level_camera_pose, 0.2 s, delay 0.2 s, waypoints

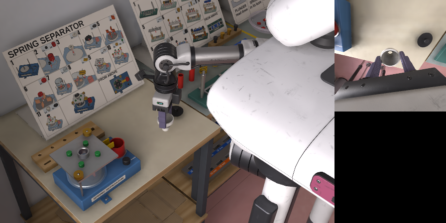R -1 899 977, 0 100 1, 27 -1 96, 50. Base. Camera 989, 0 67 75, 100 0 0
R500725494500600501527499596050 B500500500

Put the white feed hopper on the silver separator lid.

R482712479500600500527500596041
